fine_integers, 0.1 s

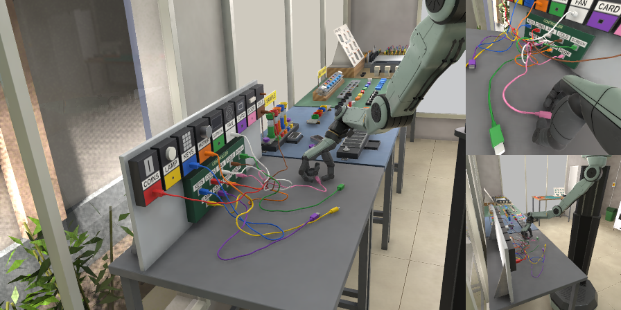R 136 -528 852, 10 29 -95, 95 -33 0, 14, tips 22 32 129, 23 78 131, 8 52 89, -13 48 79. Base. Camera 825 767 1550, -26 -89 -36, -95 31 -8
13650,-52832,85201,-23881,-17025,-3801,1414,2190,3206,12890,2315,7848,13067,836,5212,8864,-1337,4821,7943,0,0,0

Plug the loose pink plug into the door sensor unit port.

13626,-53016,86776,-24203,-16785,-3716,1204,2179,3441,12892,2293,7831,13066,737,5216,8940,-1341,4804,7970,2,1,1
